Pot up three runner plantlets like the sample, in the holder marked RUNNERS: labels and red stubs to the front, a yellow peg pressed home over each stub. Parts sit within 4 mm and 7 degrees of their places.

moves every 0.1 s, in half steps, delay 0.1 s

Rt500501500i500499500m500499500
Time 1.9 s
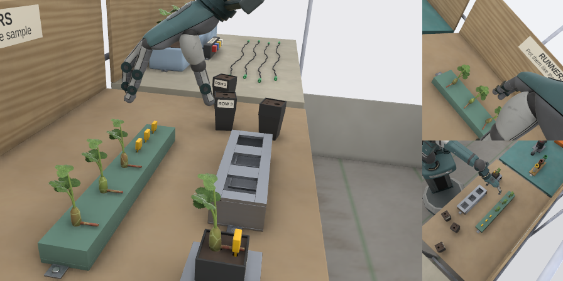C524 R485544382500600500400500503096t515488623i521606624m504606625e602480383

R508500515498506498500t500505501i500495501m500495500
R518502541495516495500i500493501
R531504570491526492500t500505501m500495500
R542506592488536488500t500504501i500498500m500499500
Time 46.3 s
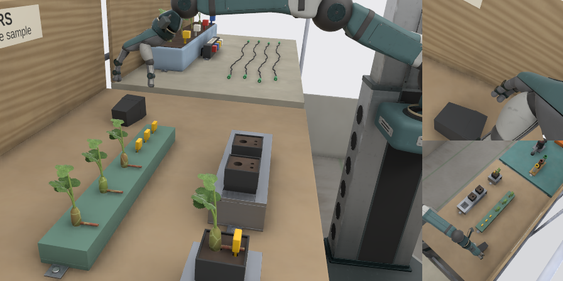C524 R452568491489597476407499538089t515495624i521599626m504598625e575519491

B488499506
hold
hold
hold
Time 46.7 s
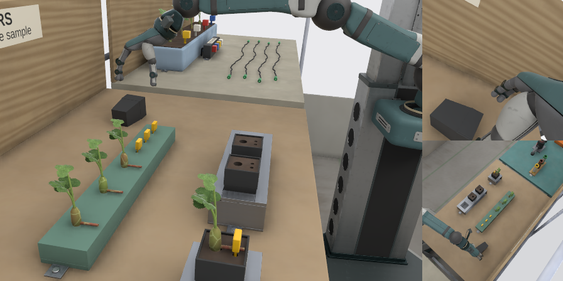C524 R453568493490597476407499536089t515495624i521599626m504598625e575519495

R500500500
hold
hold
hold
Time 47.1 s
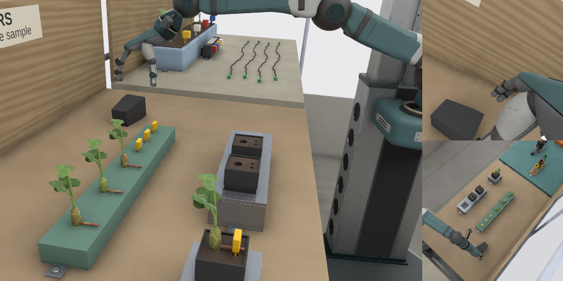C524 R453569492490597476407499536089t515495624i521599626m504598625e575520495

hold
B500500500
R500498498
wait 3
R501522496500498498500t500502500i500499500
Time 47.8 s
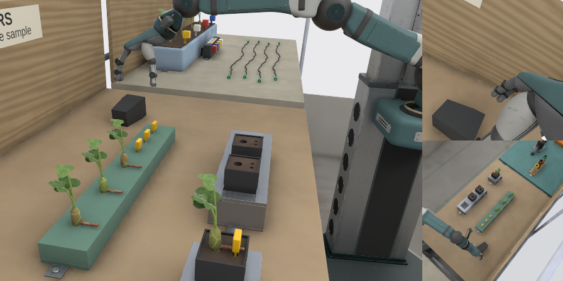C524 R453568492490597476407499535089t515495624i521599626m504598625e575520495

R500546490t500507501i500496501m500498500
R494562485500498498500t500502500i500499500m500499500
R494566485500498500500t500507501i500495501m500497500
R496556487500498500500t500499500i500501500m500499500
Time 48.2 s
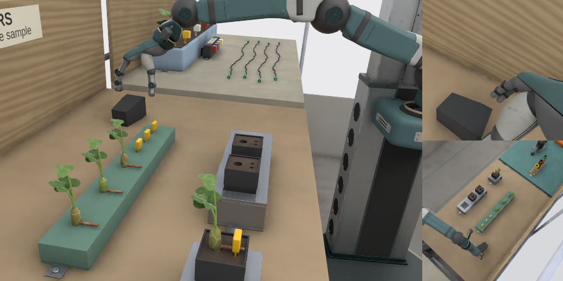C524 R453577490492597476406500534083t515499625i521596626m504597625e574522494

R498538489t500506500i500497500m500497500
R499520494t500498500i500502500m500499500
Rt500505500i500498500m500497500
Rt500498500i500502500m500499500
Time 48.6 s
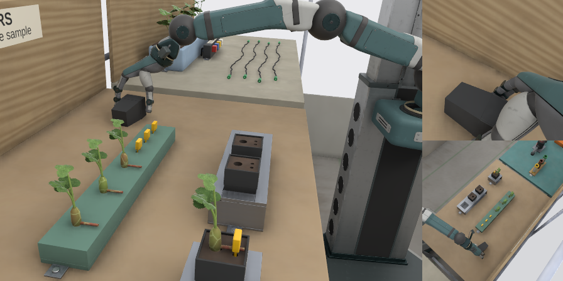C524 R452586488492597476406500533077t515503625i521594626m504595625e573525493

Rt500505500i500497500m500498500
Rt500500499i500499499m500495500
hold
Rt500501499i500499499m500495500
Rt500503500i500496500m500495500
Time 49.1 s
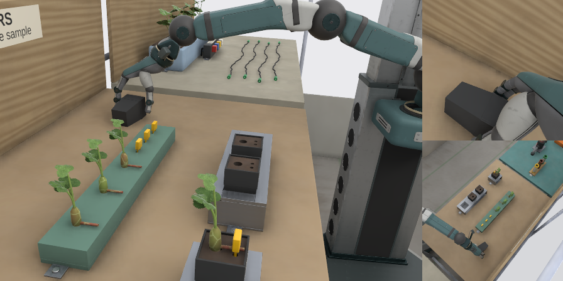C524 R452586488492597476406500533072t515504625i521593626m504590625e573525493

Rt500505500i500495500m500495500
Rt500505500i500495500m500495500
Rt500504500i500495500m500495500
Rt500504500i500495500m500495500
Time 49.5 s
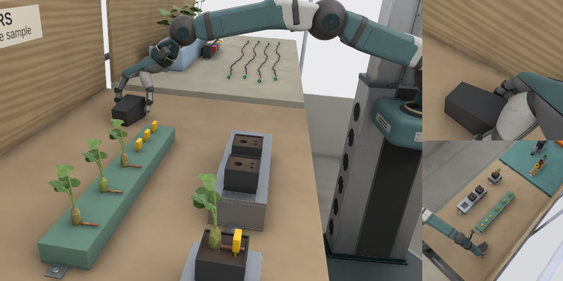C524 R452586488492597476406500533062t515509624i521588625m504584626e573525493

Rt500504500i500495500m500495500
R500500500t500504500i500495500m500495500
Rt500499500i500495500m500498500
Ri500495500m500500499
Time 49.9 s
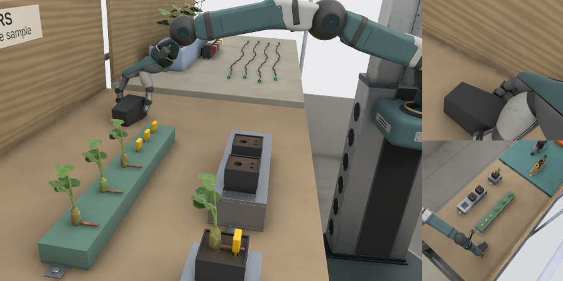C524 R452586488492597476406500533053t515512624i521582625m504579626e573525493

Ri500495500
Ri500499500
Rt500507500i500498500m500498500
Rt501514499i500494499m500495500
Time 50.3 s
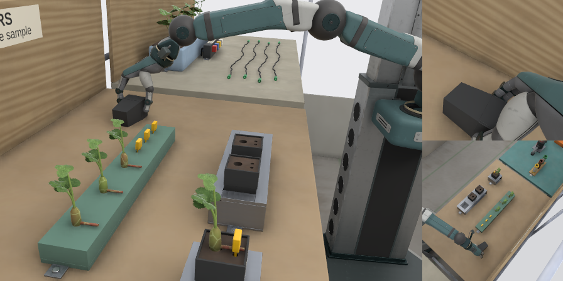C524 R452586488492597476406500533053t515510624i521577625m504579625e573525493

R500496500t501518498i500490498m500494499
R500472500t501516498
R502446500502496502500t501517498i500489499m500493499
R518438501513486506500
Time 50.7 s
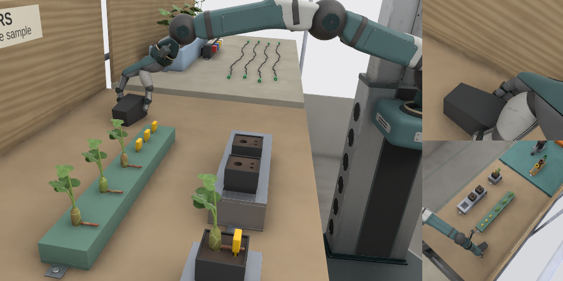C524 R452585488492597476406501533049t515513624i521577625m504577625e573525493

R536446502522474512500
R550458502532464515500
R557474501538460516500
R559482501540460519500
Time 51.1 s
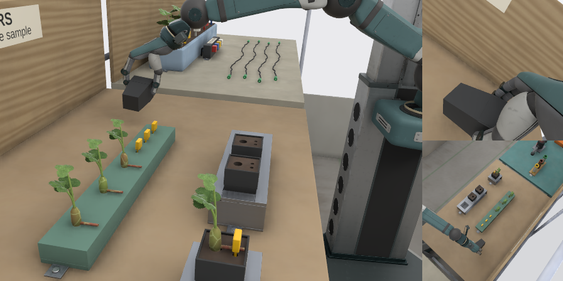C524 R458572489487599489402489515049t515513625i521577626m504577625e581509493

R559484501542460519500
R559484501544462517500
R559484501544464517500
R559484501544466517500
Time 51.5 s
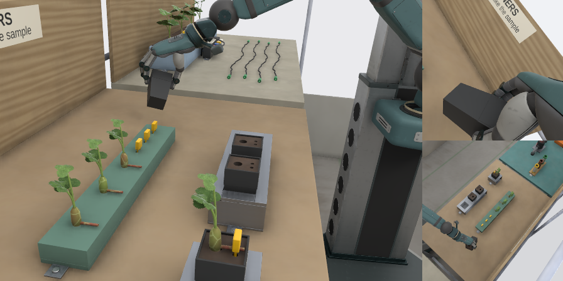C524 R470568490472595515405475481049t515513625i521577626m504577625e594493492

R561486502546468518500
R559488501548468518500
R558488503550470518500
R558486505550472518500
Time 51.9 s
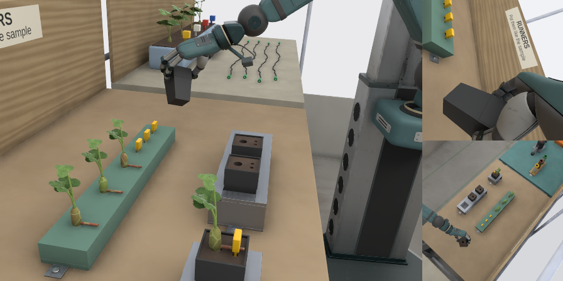C524 R483565492453580537418474449049t515513625i521577626m504577625e607484491

R558488505550474518500
R560488506552476518500
R558490507550480518500
R545502507542484515500
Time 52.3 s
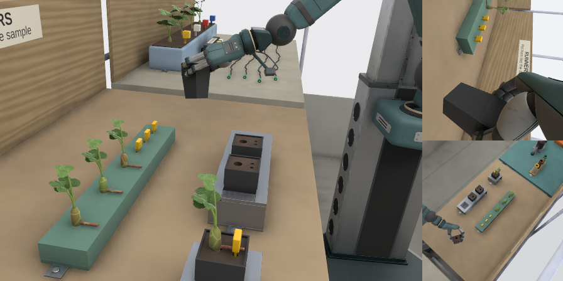C524 R495561493434554552433487427049t516513625i521577626m504577625e617478491

R532516505531490511500
R516514503515494505500
R506504503506498501500
hold
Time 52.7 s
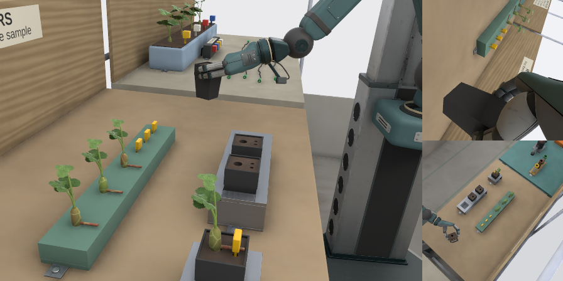C524 R502562494425535556440500420049t516513625i521577626m504577625e620477491

hold
R500500500
hold
R498514498
R497538495504498499500
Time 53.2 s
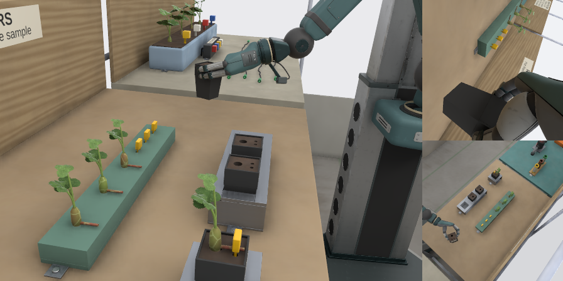C524 R502562494425535556440500420049t516513625i521577626m504577625e620477491

R497556495
R498556498
R500544500
R500530500
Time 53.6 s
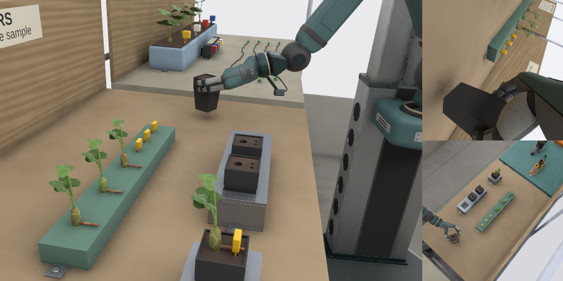C524 R501572494425534556441502419049t516513625i521577626m504577625e613481490

R500518498
hold
hold
R500500500
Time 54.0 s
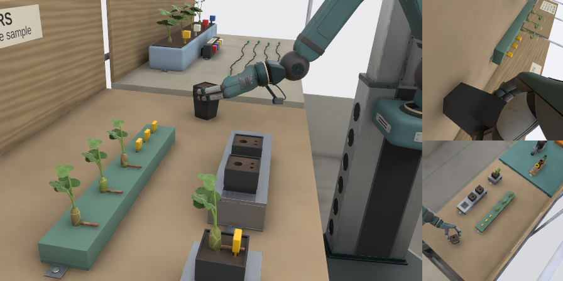C524 R501576494425534556441502419049t515513625i521577626m504577625e609482490

hold
Rt500509499i500495499m500497499
Rt499500500i500500501m500499500
Rt500498500i500502500m500502500
Rt500496500i500504500m500504500
Rt500491500i500512499m500512500
Rt500482499i500520499m500520499
Rt500487500m500516500
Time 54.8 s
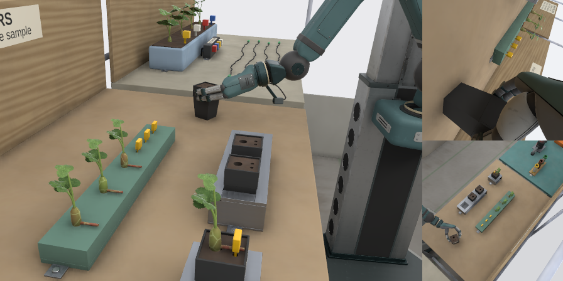C524 R501576494425534556441502419060t515507625i521583626m504583626e609482490

Rt500494500i500508500
hold
hold
R500484500
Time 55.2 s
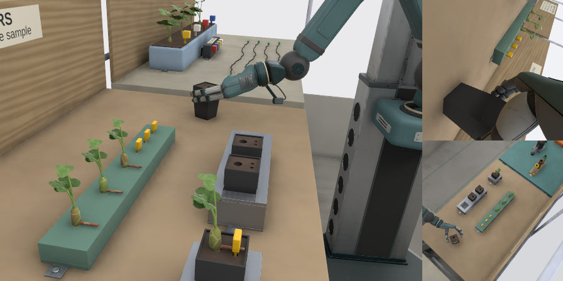C524 R501576494425534556441502419088t515495625i521599626m504598626e609482490

R500458500
R508438499505498497500
R518428501512496490500
R528436501522492475500
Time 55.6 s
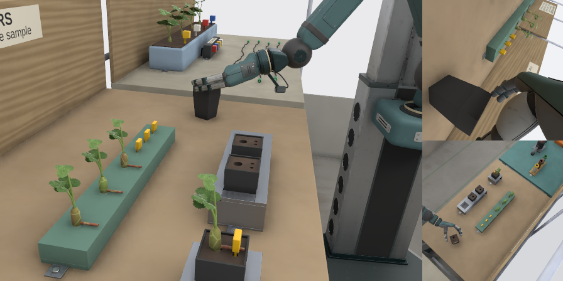C524 R502566494425534556442506419088t515495625i521598626m504598626e615479490

R540454500535484459500
R540472500541476448500
R526482502542472442500
R512490504540466442500
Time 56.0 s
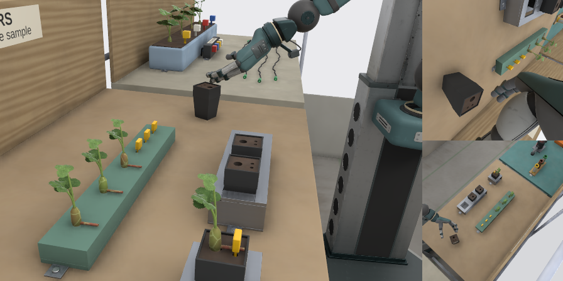C524 R510558494429542556461543419088t515495625i521598626m504598626e631474491

R503494505538462441500
R495496505532460440500
R489498506528458440500
R477498506522454441500
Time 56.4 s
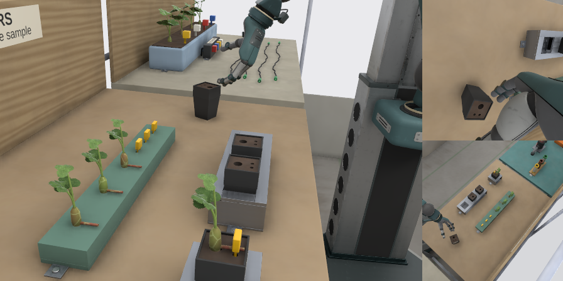C524 R511557494435558550509571430088t515495625i521598626m504598626e625475490

R465498506517454444500
R458500507510460449500
R456500507504470460500
R467500505502480474500
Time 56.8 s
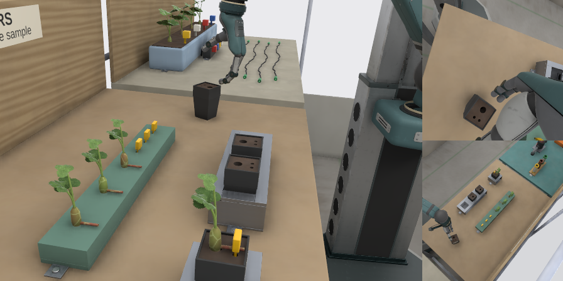C524 R504556494448576538556565449088t515495625i521598626m504598626e604486490

R483502503
hold
hold
hold
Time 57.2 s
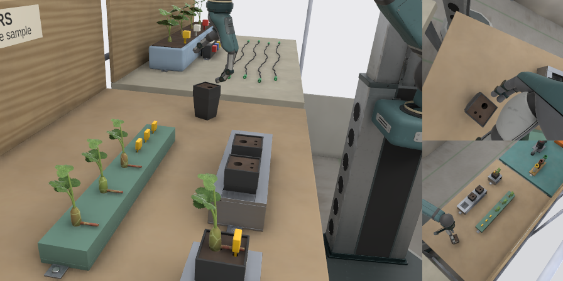C524 R501557495452580536564560453088t515495625i521598626m504598626e595493490

R498528500t500501500
R498556500t500506501i500497501m500498500
R498576500t500501500i499500500m501500500
R500580500t500506501i500496501m500498500
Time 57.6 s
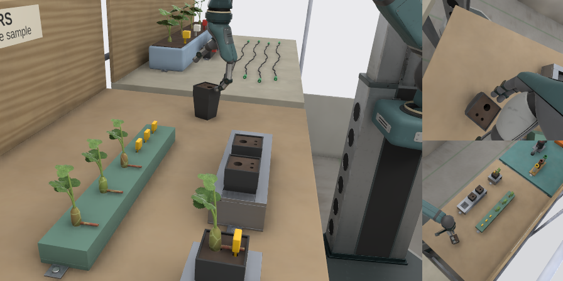C524 R501565495451580536564560452084t515498625i521597626m504598626e594494490

R500568500500498500500t500511501i500493501m500496500
R500548500t500514501i500491501m500495500
R500524498t500497499i500501499m500498500
Rt500494499i500506499
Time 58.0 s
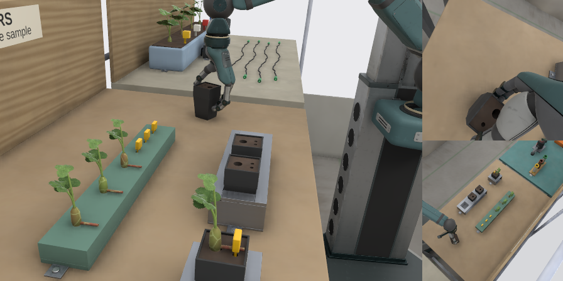C524 R501577495451580535564560453070t515506626i521590627m504593626e592496490

R500502500t500501500i500503500m500499500
Rt500508500i500496500m500497499
Rm500497500
Rt500495499i500505499m499500500
